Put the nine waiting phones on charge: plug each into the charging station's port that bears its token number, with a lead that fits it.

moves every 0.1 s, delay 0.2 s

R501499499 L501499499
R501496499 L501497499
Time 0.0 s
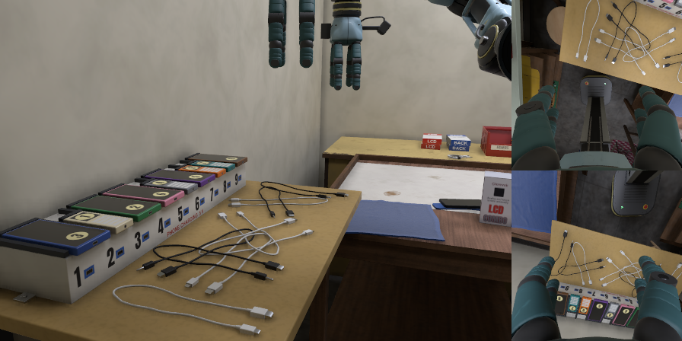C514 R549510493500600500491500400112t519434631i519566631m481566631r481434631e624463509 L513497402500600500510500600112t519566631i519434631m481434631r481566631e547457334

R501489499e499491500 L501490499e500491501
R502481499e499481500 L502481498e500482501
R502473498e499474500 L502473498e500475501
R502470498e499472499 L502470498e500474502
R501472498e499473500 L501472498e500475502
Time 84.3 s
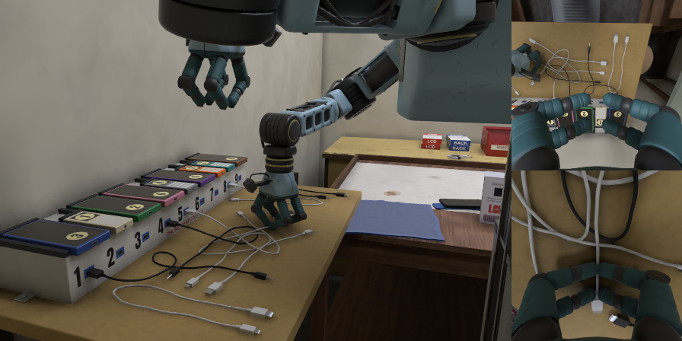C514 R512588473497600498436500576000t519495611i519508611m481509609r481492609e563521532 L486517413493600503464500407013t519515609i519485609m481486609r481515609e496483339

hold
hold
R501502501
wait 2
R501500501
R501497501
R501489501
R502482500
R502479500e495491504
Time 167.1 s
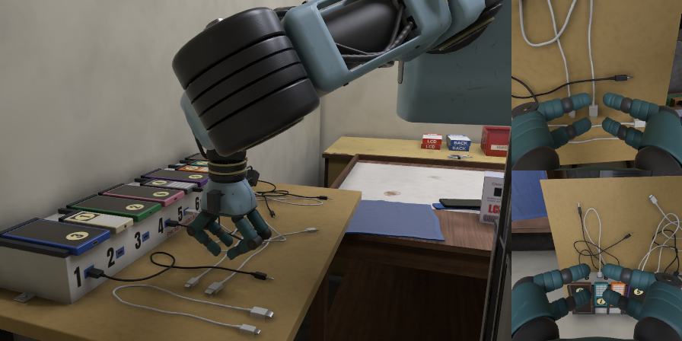C514 R518529515496600503464501407013t519485609i519514608m481515608r481486608e584490553 L491575414501600503588501453013t519514609i519486609m481486609r481515609e500503338

R506484488
hold
hold
hold
L500505500501500499500
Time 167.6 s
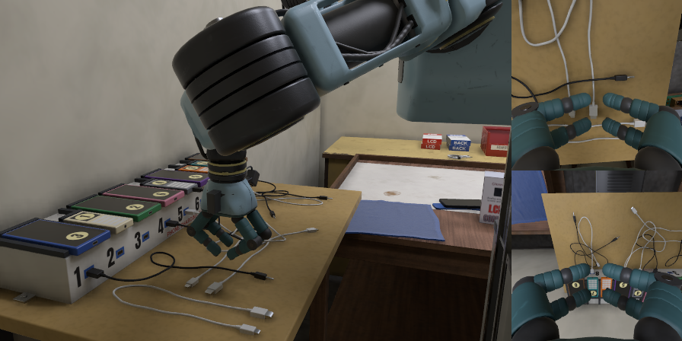C514 R522517507493600503464500407013t519485609i519514609m481515609r481485609e581486553 L491575414501600503588501452013t519514609i519486609m481486609r481515609e500503338

L499511500503500498500
L498519501505500498500
L497524501505501497500
L498525500505501498500
L499521500
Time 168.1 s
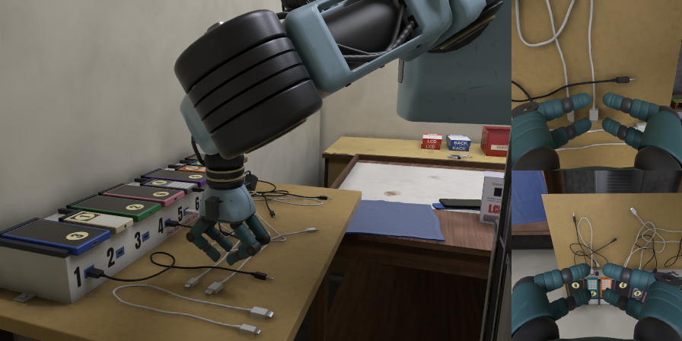C514 R522517507494600502464500407013t519485609i519514609m481515609r481485609e581486553 L490579414503600505588500452013t519514609i519486609m481486609r481515609e501504338

L500515500502500500500
L501509500
L501504500
hold
hold
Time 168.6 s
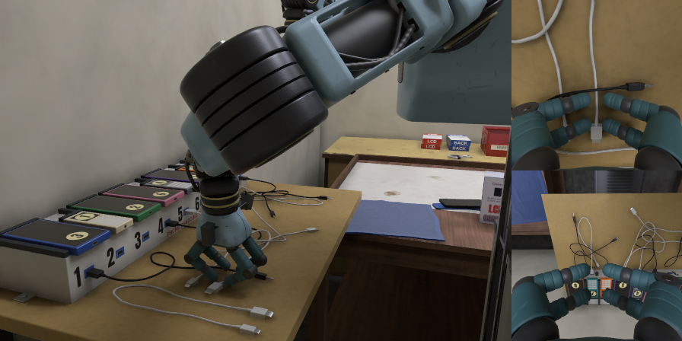C514 R522517507494600502464500407013t519485609i519514609m481515609r481485609e581486553 L489587414505599510588500452013t519514609i519486609m481486609r481515609e502507338

Lt500495500i500505500m500505500r500495500
hold
L501501500t500495499m500505500
Lt500495499i500505500m500505500r500495500
Lt500495500i500505500m500505500r500495500
Lt500495501m500504501
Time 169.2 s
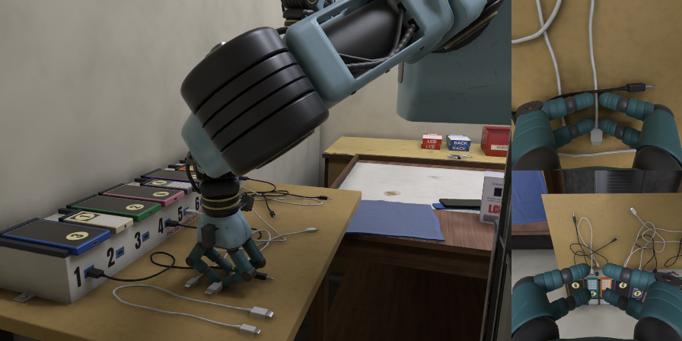C514 R522517507494600502464500407013t519485609i519514609m481515609r481485609e581486553 L489588414505599510588500452004t519510609i519490609m481490609r481510609e502507338

Lt500495500i500505500m500499500r500501500
Lt500495499m500499500r500501500
Lt500495499i500506499
Li500507499
Li500507498
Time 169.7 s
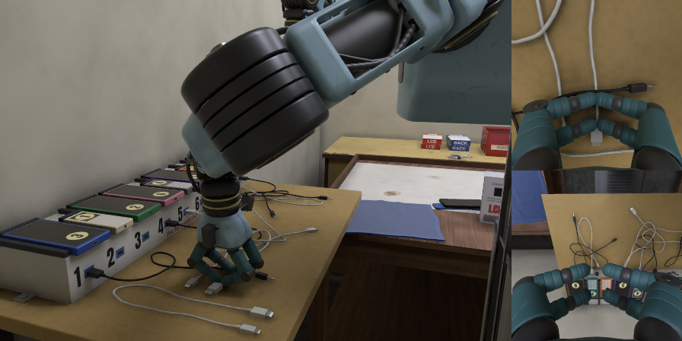C514 R522517507494600502464500407013t519485609i519514609m481515609r481485609e581486553 L489588414505599510588500452000t519505610i519493611m481492609r481508609e502507339

Lt500495496i500507495m500504498r500496498
L500499499t500495495i500507494
L501496499
L501492499
L501488500t500495496
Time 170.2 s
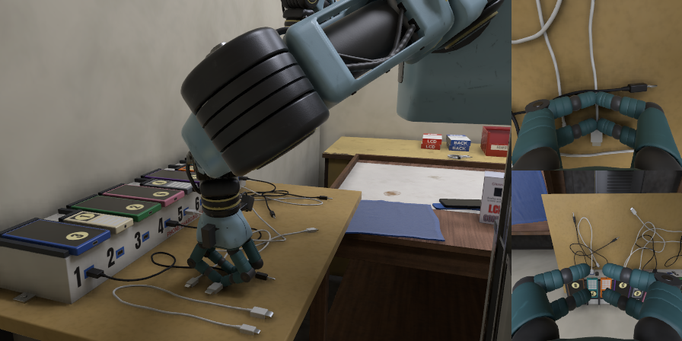C514 R522517507494600502464500407013t519485609i519514609m481515609r481485609e581486553 L489588414505599510588500452000t519504611i519493612m481493608r481507608e502507338

L501488500i500507494m500503498r500497498
Lt500494496i500508494m500504498r500496498
Lt500494495i500509493m500504497r500496497
Lt500493495m500505497r500495497
Li500510493m500506496r500494496
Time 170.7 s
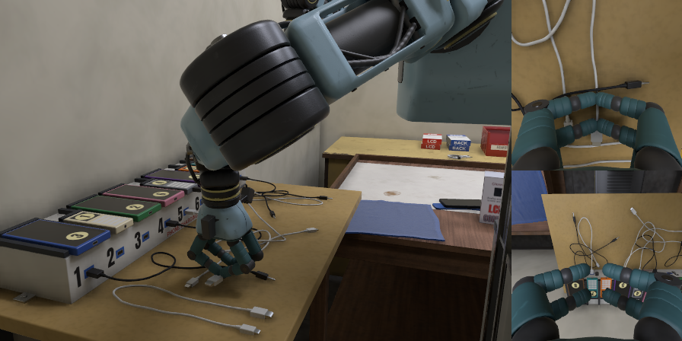C514 R522517507494600502464500407013t519485609i519514609m481515609r481485609e581486553 L489584414505599510588501452000t519504611i519493611m481494608r481506608e502506338

Lt500496497i500505496m500501499r500499499
Lt500497497i500504496m500500499r500500499
Lt500498497
Li500504496
Lt500498498i500503497
L499499500500501500500t500498498
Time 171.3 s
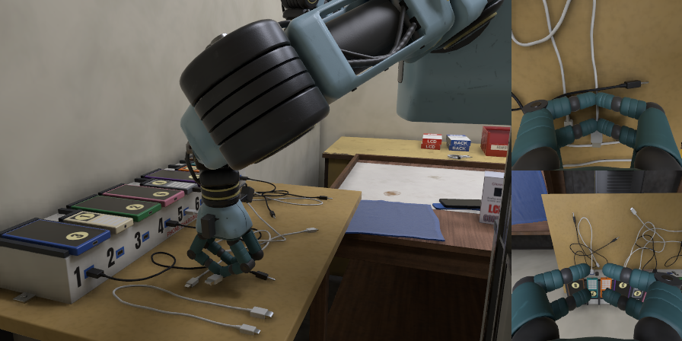C514 R522517507494600502464500407013t519485609i519514609m481515609r481485609e581486553 L489584414505599510588500452000t519504610i519493610m481494608r481506608e502505338

L495499500499504500500
L489498501499508501500t500499498m500499500r500501500
L480497502498516501500i500503498
L472496503498523502500t500501499i500502498
L469495502498532502500t500501499e486495517
L470494502498539502500
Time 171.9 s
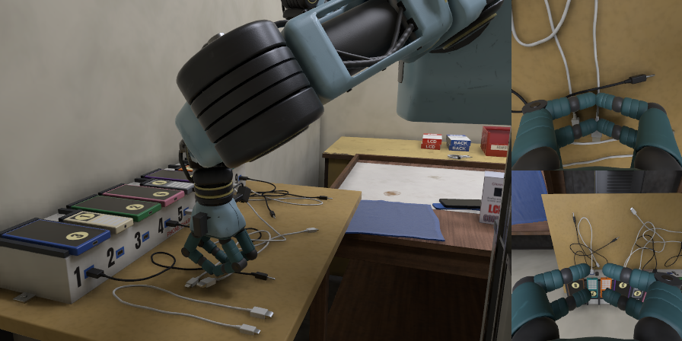C514 R522517507494600502464500407013t519485609i519514609m481515609r481485609e581486553 L486583415505600508583500444000t519505609i519493609m481493608r481507608e501505339

L472493501499545501500m500501500r500499500
L474492500500548501500
L475493499500550500500
L477493499500550499500
L478494500500548498500m500501499r500499499
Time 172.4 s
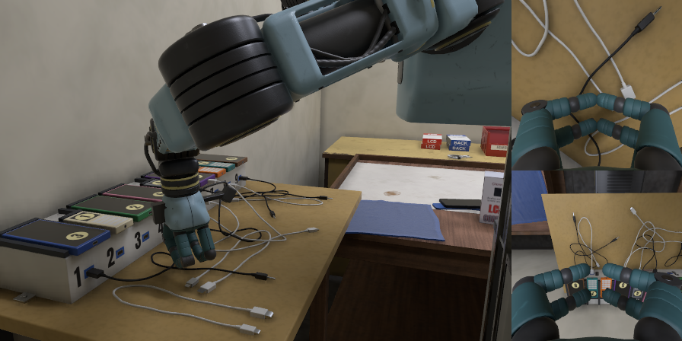C514 R522517507494600502464500407013t519485609i519514609m481515609r481485609e581486553 L472581416507600502532500405000t519507608i519493609m481493608r481507608e495503347

L478496501500543498500m500502499r500498499
L479500503500533498500
L480503504500521499500i500502499
L485503504500511500500
L490503503e496498510
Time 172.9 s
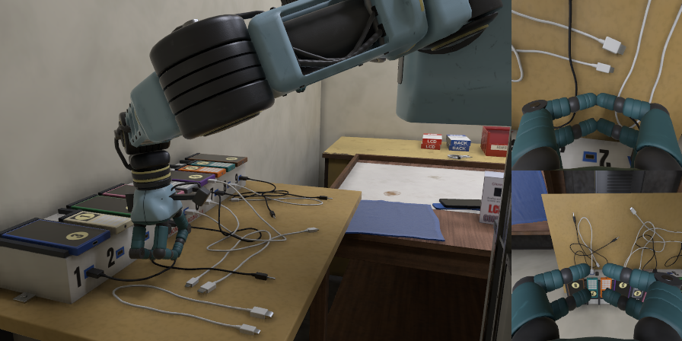C514 R522517507494600502464500407013t519485609i519514609m481515609r481485609e581486553 L463579416510599498473500404000t519507608i519493609m481494608r481507608e492502353

L495501501
Li500502499
hold
Lt500499500
hold
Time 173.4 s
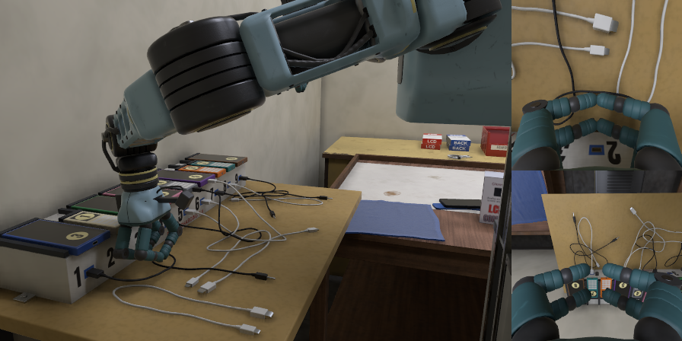C514 R522517507494600502464500407013t519485609i519514609m481515609r481485609e581486553 L458580417510599497464500407000t519507609i519493609m481494608r481507608e491502357

hold
L504495499t500499499
L509490498500499500500t500502499i500499499m500499500r500501500
L516484497500493500500t500507500i500493500m500495501r500505501
L524482496500486501500t500510500i500490500m500492501r500507501
L529486496500475501500t500508501
L532492497501465502500t500504500i500495500
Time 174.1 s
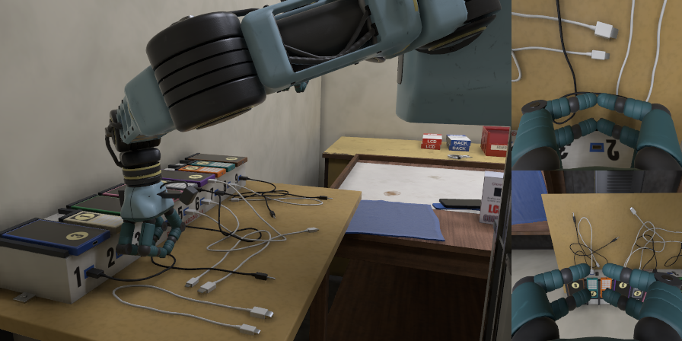C514 R522517507494600502464500407013t519485609i519514609m481515609r481485609e581486553 L460578417510599497466500406001t519509608i519492608m481492608r481508608e491501354

L532497498500457502500i500499500r500502500
L532500499500454502500t500499500
L531501498499453502500
L530502499500453502500e508501488
L529502498499453501500
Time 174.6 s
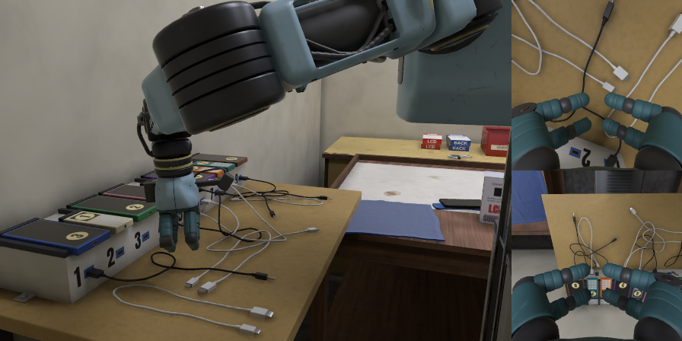C514 R522517507494600502464500407013t519485609i519514609m481515609r481485609e581486553 L473574416506600501516500401016t519516609i519484609m481486609r481514609e495501345

L527502498499455501500t500499500i500501500
L522501497499462501500
L516501498499472501500
L510500498499483500500
L505500499
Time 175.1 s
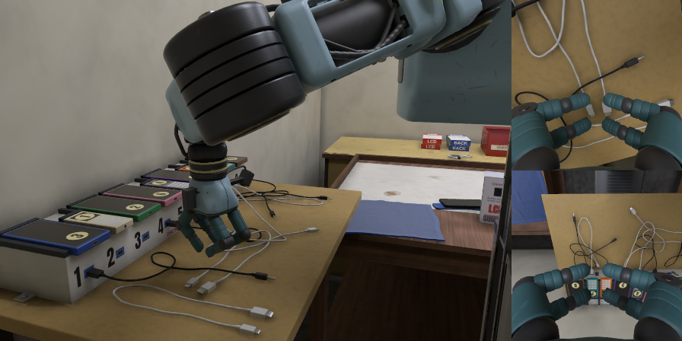C514 R522517507494600502464500407013t519485609i519514609m481515609r481485609e581486553 L485575415502600503574500433014t519515609i519485609m481486609r481514609e498502341

L502500500500497500500
L501500500
hold
hold
L501505499
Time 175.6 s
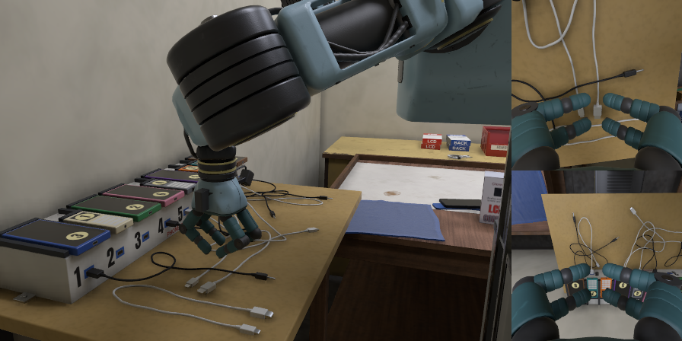C514 R522517507494600502464500407013t519485609i519514609m481515609r481485609e581486553 L487575415501600502584500445013t519514609i519485609m481486609r481514609e499502340

L502512499
L502521498
L502527498
L501526499
L502522500
L503513503
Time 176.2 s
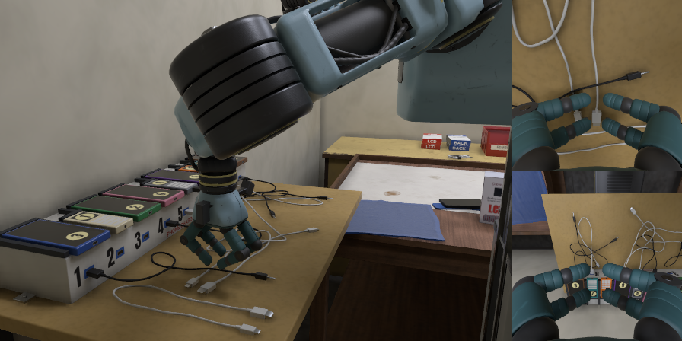C514 R522517507494600502464500407013t519485609i519514609m481515609r481485609e581486553 L487581414501600502584500445013t519514609i519485609m481486609r481514609e499505341

L504507503
L502502502
L500500499
L499500497i500500501
L499501496
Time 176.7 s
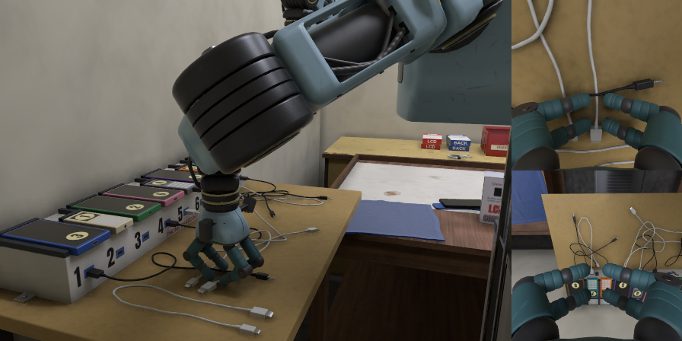C514 R522517507494600502464500407013t519485609i519514609m481515609r481485609e581486553 L488588415501600502584500445013t519514609i519485609m481486609r481514609e499508343

hold
hold
hold
Lt500495500i500505501m500505500r500495500
hold
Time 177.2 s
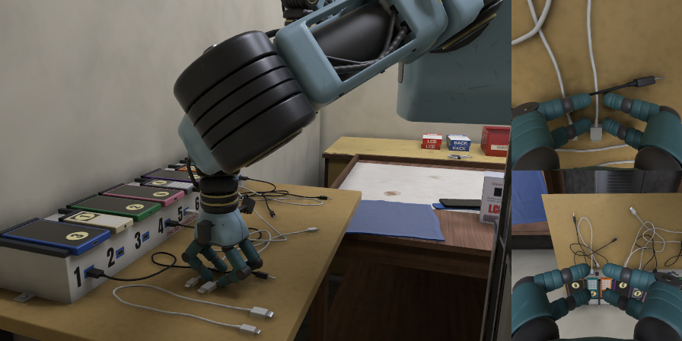C514 R522517507494600502464500407013t519485609i519514609m481515609r481485609e581486553 L487588414501600502584500445013t519514609i519486609m481486609r481514609e500507342

Lt500495500m500505500r500495500
Lt500495500i500505500m500505500r500495500
Lt500495500i500505500m500505500r500495500
Lt500495500i500505500m500505500r500495500
Lt500495500i500501500m500505500r500499500
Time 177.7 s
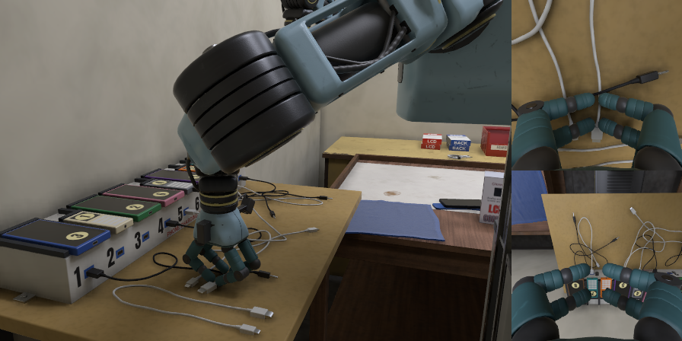C514 R522517507494600502464500407013t519485609i519514609m481515609r481485609e581486553 L487588414501600503584500445001t519508609i519491609m481491609r481509609e500507342

Lt500495500i500499500m500500499r500501500
Lt500498499i500501499m500501499r500499499
Lt500497497i500506497m500505496r500494496
hold
hold
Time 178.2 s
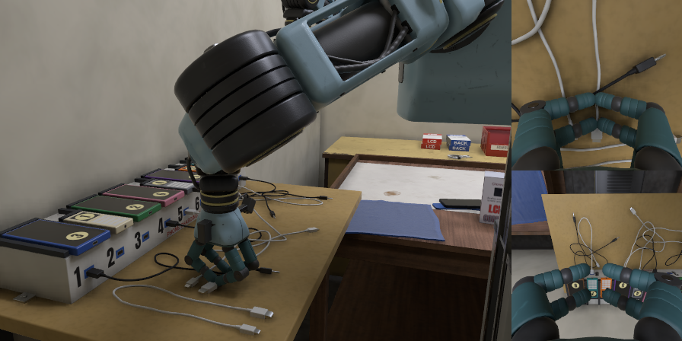C514 R523517507494600502464500407013t519485609i519514609m481515609r481485609e581486553 L487588414501600502584500445000t519504610i519491610m481493610r481508610e500507342

L500502500i500506497r500495497
Li500506496m500505497r500494497
Lt500496497i500507496m500506496r500494496
Lr500493496
L501499499t500495496i500508495m500507495r500493495
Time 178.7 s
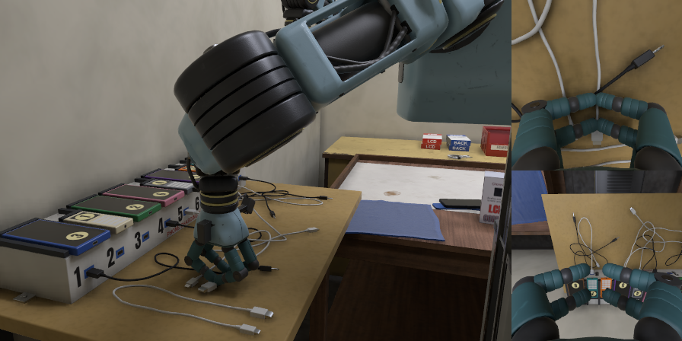C514 R523517507494600502464500407013t519485609i519514609m481515609r481485609e581486553 L487588414501600502584500445000t519505609i519493609m481495609r481506609e500507342

L501495499r500492495
L501489499i500509494m500508494r500492494
L501483500t500495496m500509494r500491494
L501483500t500494495i500509493m500509493r500491493
L501489500i500510493m500510492r500490492
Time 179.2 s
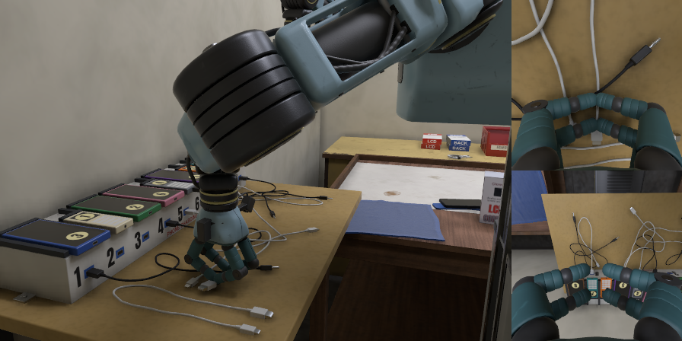C514 R522517507494600502464500407013t519485609i519514609m481515609r481485609e581486553 L487586414501600502584500445000t519504609i519494609m481495609r481506609e500507341

hold
Lt500493495i500511492m500511491r500489491
Lt500493494i500511491r500488490
Lm500512490
L500499498500502500500t500492493i500512490m500513489r500487489
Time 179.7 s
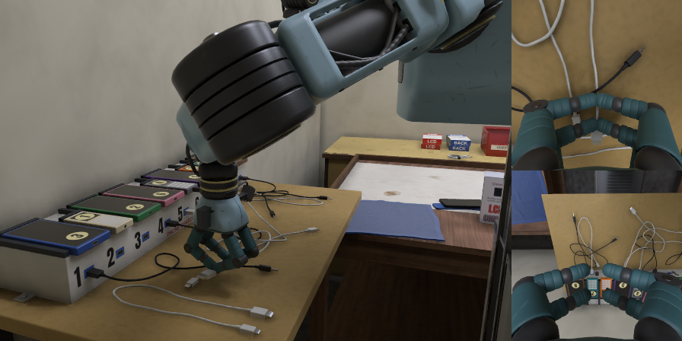C514 R522517507494600502464500407013t519485609i519514609m481515609r481485609e581486553 L487582414501600502584500445000t519504609i519494609m481495609r481506609e499505341

L498499496500504500500
L494498493500509500500i500513489m500514488r500486488
L488497490501517499500t500491493
L482496491501526499500i500514488m500515487r500485487e497490498
L477496495501535499500t500491492m500515486r500485486
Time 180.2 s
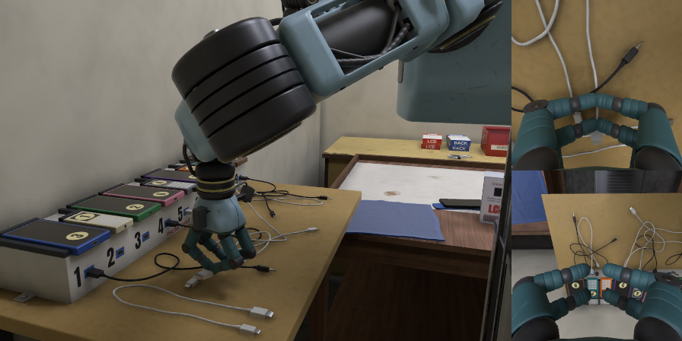C514 R522517507494600502464500407013t519485609i519514609m481515609r481485609e581486553 L486582413502600502580500440000t519504608i519494608m481495609r481506609e500505340

L474496499501542499500i500515487r500484485
L473496503501546499500t500490492m500516485
L473495505501548499500t500490491i500515486m500516484r500483484
L474495507501549499500i500516486m500517484
L473495508501547498500t500489491i500516485m500517483r500483483
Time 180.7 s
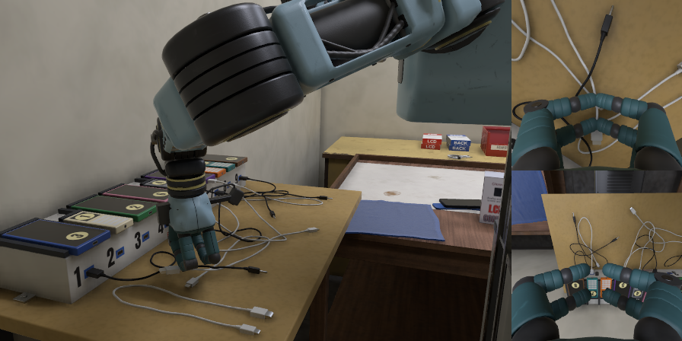C514 R522517507494600502464500407013t519485609i519514609m481515609r481485609e581486553 L475580412505600502535500406000t519504608i519494608m481495609r481506609e498502341

L471496509501544498500t500489490i500517484r500482482
L471498509501536498500m500518482
L474501509500525499500i500517483m500518481r500481481e489499524
L480503507500514500500t500488490i500518483m500519481
L486503505t500488489i500518482m500519480r500481480
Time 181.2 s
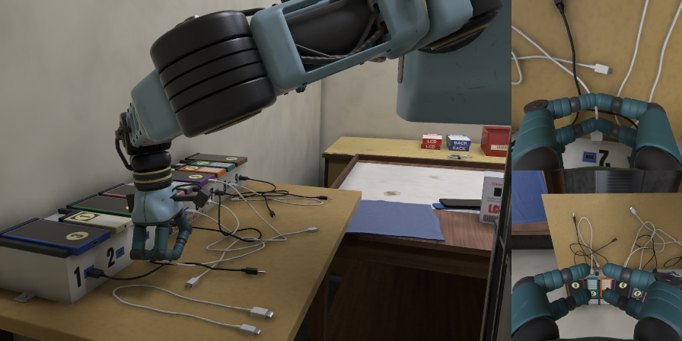C514 R522517507494600502464500407013t519485609i519514609m481515609r481485609e581486553 L463579416509600499472502404000t519504608i519494608m481495609r481506609e493502350

L492502503
hold
hold
hold
L500499500
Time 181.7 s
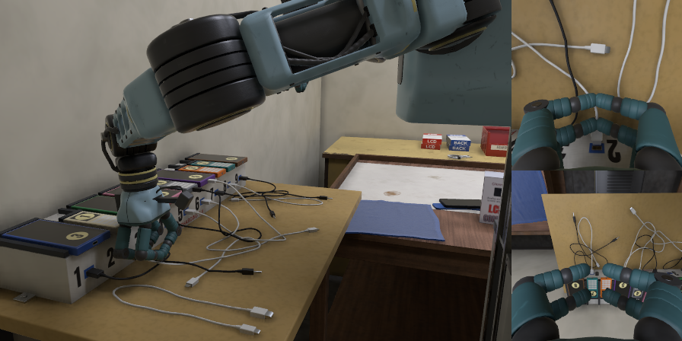C514 R522517507494600502464500407013t519485609i519514609m481515609r481485609e581486553 L458580418509600498464502407000t519504608i519494608m481495609r481506609e491502356

L498499500501501500500
L496499501
L495499501
L496499501
L496499501
hold
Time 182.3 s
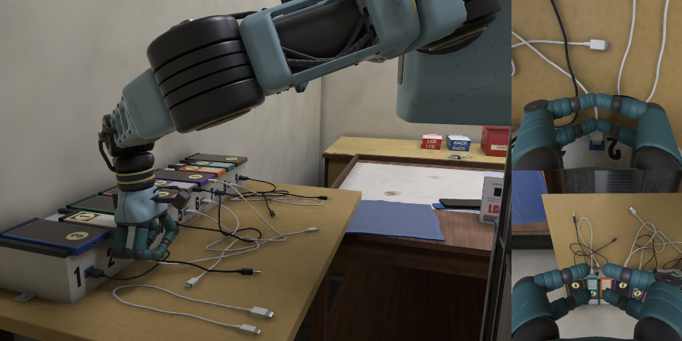C514 R522517507494600502464500407013t519485609i519514609m481515609r481485609e581486553 L456580418509600499463502407000t519504608i519494608m481495609r481506609e490502357

hold
hold
hold
hold
hold
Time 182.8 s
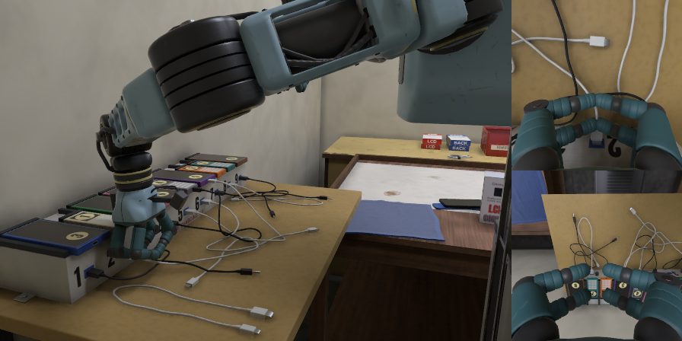C514 R522517507494600502464500407013t519485609i519514609m481515609r481485609e581487553 L456580418509600499463502407000t519504608i519494608m481495609r481506609e490502358

hold
L499498500501500501500
L498497501
L496497501
L494497502500499501500
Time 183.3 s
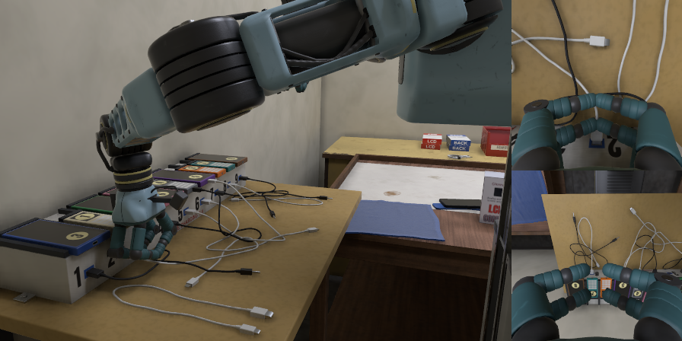C514 R522517507494600502464500407013t519485609i519514609m481515609r481485609e581487553 L456580418509600499463502407000t519504608i519494608m481495609r481506609e490502358

L493497503
L492497503
L491498503
L491498503
hold
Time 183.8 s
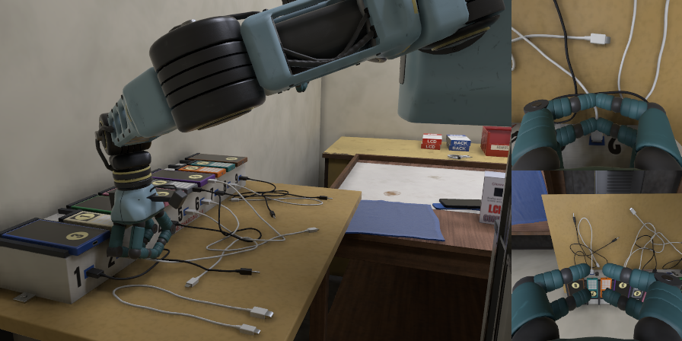C514 R523517507493600502464500407013t519485609i519514609m481515609r481485609e580487553 L455580419509600499464502407000t519504608i519494608m481495609r481506609e490502358

hold
Lr500480479
hold
hold
hold
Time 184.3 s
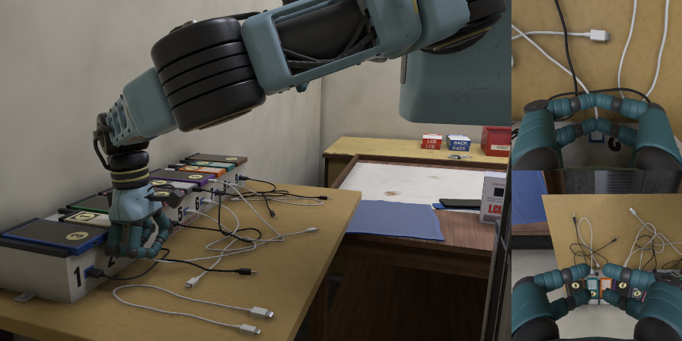C514 R523517507493600502465500407013t519485609i519514609m481515609r481485609e580487553 L454580419509600499464502407000t519504608i519494608m481495609r481506609e490502359

hold
L494498502
L493498502
hold
L492498503
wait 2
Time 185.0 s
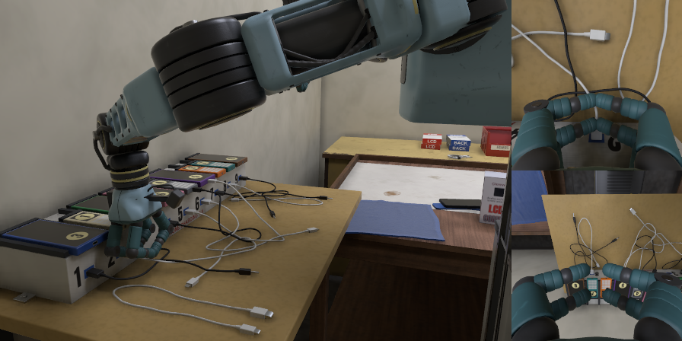C514 R523517507493600502464500407013t519485609i519514609m481515609r481485609e580487553 L454580419509600499464502407000t519504608i519494608m481495610r481505610e490502360

hold
R498504501500495500500 L494498502r500481479
R497509501500488499500 L496498501t500495493i500511488m500512486r500488486
R497518500500477499500 L499499500t500508499i500496498m500496496r500504496
R497526500500467498500 L501499499t500516501i500484501m500484499r500516499
R497532499500460498500 L502499499i500482502m500481500r500518500
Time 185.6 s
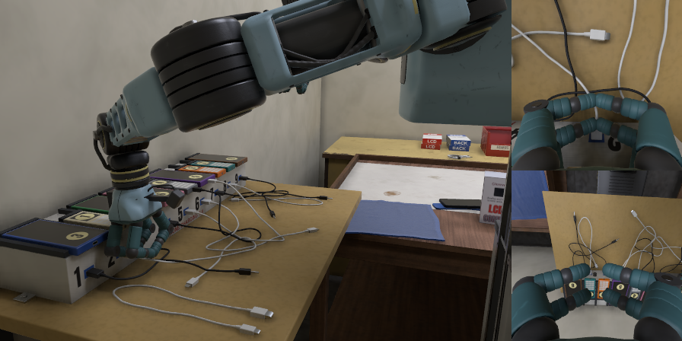C514 R523519507494600502472500404013t519485609i519514609m481515609r481485609e581487553 L454580419508600499464502407000t519505607i519495607m481495609r481506609e490502359

R498534499500456498500 L504499499t500512502m500481502r500519502
R498534497500454498500 L505497499i500493501m500491501r500510501
R497534497501453498500e497509498 L504494498500500501500m500498500r500503500
R494535497501452499500 L505488498501500502500m500501500r500499500
R492535497501452499500 L507480497501500503500t500501500
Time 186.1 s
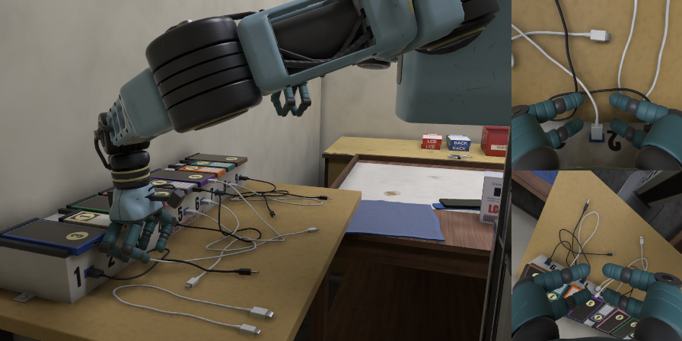C514 R521533507497600499533500406013t519485609i519514609m481515609r481485609e582492553 L454579419508600499464502407028t519522609i519478609m481475609r481525609e490502358

R492536497502453499500 L512468496
R492535496502453500500 L518456494501500502500t500495500i500505500m500505500r500495500
R491535495502453500500 L525445493501500502500t500495500
R491535493502453500500 L531438493501500502500t500495500i500505500r500495500e507475474
R490537492502457500500 L536434494500500503500t500495500i500505500m500505500r500495500
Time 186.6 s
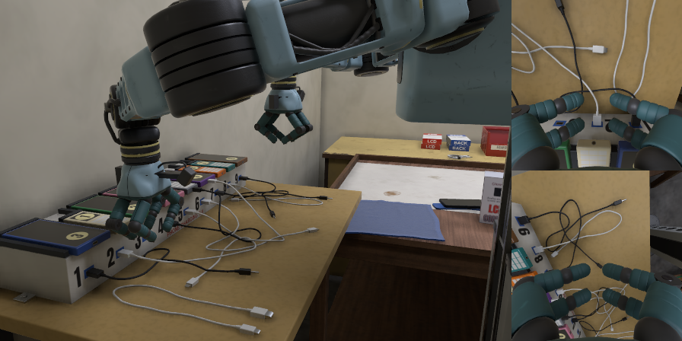C514 R517549505501600500587499450013t519485609i519514609m481515609r481485609e579496551 L459567417504600501464502407026t519521609i519479609m481478609r481522609e491498351

R490539490502463501500 L538433495500500503500m500505500r500495500
R489541489502474501500 L539434496500500503500t500499500i500501500m500501500r500499500
R490542488501484501500 L539435496500500503500t500497498i500504498m500504498r500496498
R492537489501492501500 L538437496500500503500t500499500i500501500m500500501r500500501
R494529491 L536440496500500503500t500498499i500503498m500503499r500497499
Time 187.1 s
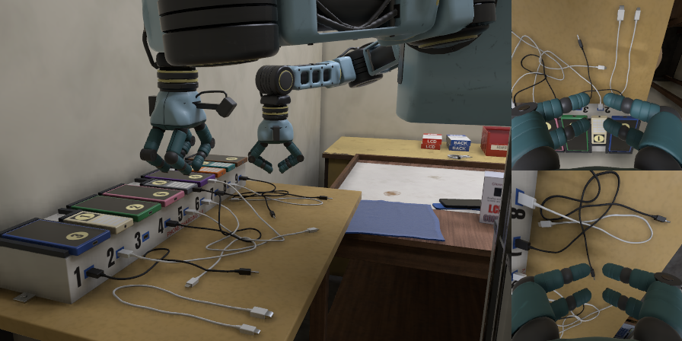C514 R512566502501600503600499504013t519485609i519514609m481515609r481485609e573503547 L474539415497600502464501407015t519515609i519484609m481484609r481516609e495488340

R496517495 L529452496t500501501i500500501m500501501r500500501
R498508497 L522465498499500501500e500484499
R500502499 L512481499i500499501m500500501r500500501e499490501
L506491500
hold
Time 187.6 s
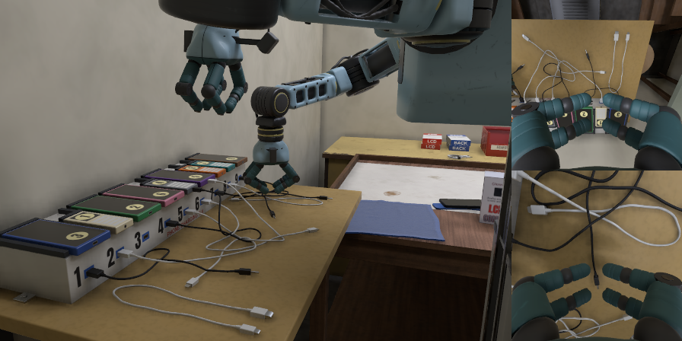C514 R510575499500600503600499508013t519485609i519514609m481515609r481485609e569508544 L486518413493600503464500407012t519514609i519486609m481486609r481515609e497480337

hold
hold
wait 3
L502499501
hold
hold
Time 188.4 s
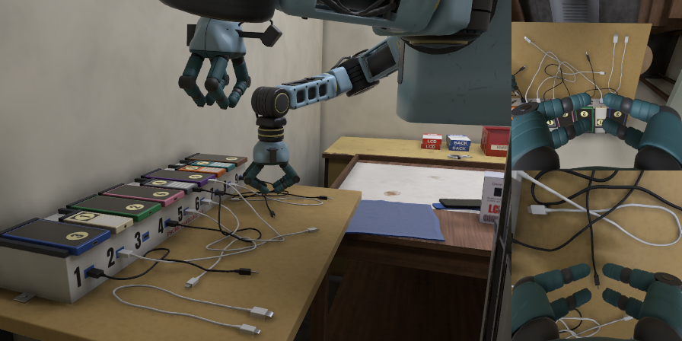C514 R510575499500600503600500508013t519485609i519514609m481515609r481485609e569508544 L487517413493600502464500407013t519515609i519486609m481485609r481515609e496479338

hold
hold
R501505500
R500511499500499500500e498502498
R500520499e497504496
R499525499500498501500
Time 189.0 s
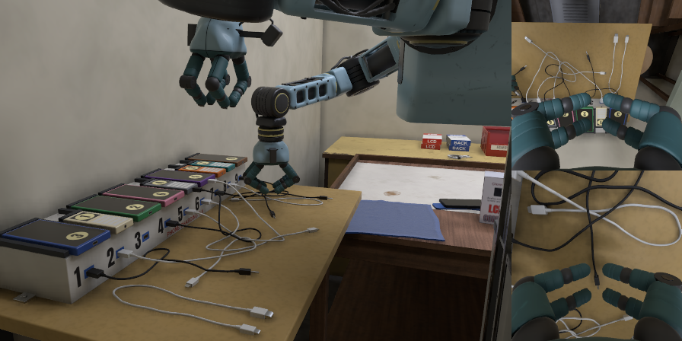C514 R510576499500600503600500508013t519485609i519514609m481515609r481485609e569508544 L487517414493600502464500407013t519515609i519486609m481485609r481515609e496479338

R500526499500498501500
R500522500
R501516500
R501510500
hold
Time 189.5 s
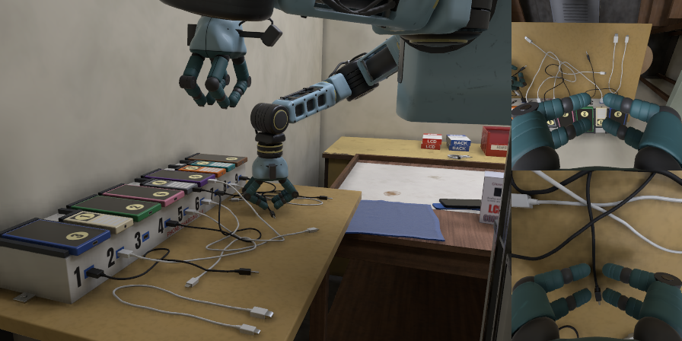C514 R509586499500600503599500510013t519485609i519514609m481515609r481485609e568511542 L487517414493600502464500407013t519515609i519486609m481485609r481515609e496478338

hold
Rm500500501r500500501
Rt500505500i500495500m500496501r500504501
hold
Rt500505500i500495500m500496501r500504501
Rt500505500i500495500m500496501r500504501
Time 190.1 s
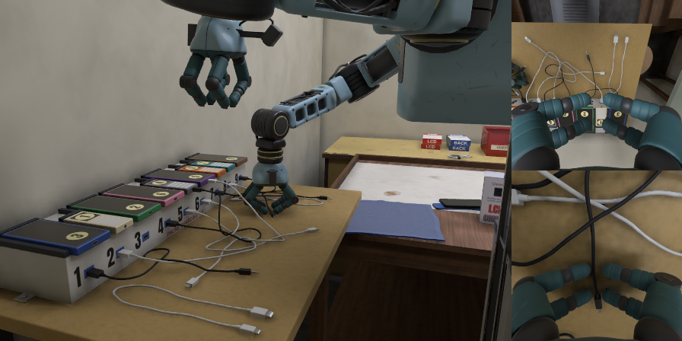C514 R509588499499600503599500511011t519486609i519513609m481514608r481486608e568512541 L487517414493600502464500407013t519515609i519486609m481485609r481515609e496478338

R502501500t500505500i500495500m500496501r500504501
Rt500505500i500495500m500501501r500499501
Rt500501499i500499499m500499500r500501500
Rt500507495i500490493m500491494r500509494
Rt500511490i500483485m500484487r500516487
